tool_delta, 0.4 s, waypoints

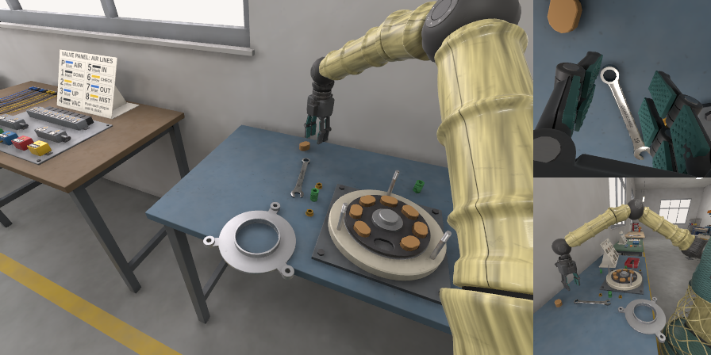R 187 488 870, 1 100 -1, 62 -1 -78, 49. Base. Camera 608, 0 62 78, 100 0 0

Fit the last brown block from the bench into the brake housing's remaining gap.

R537424514501501513500 B500500500
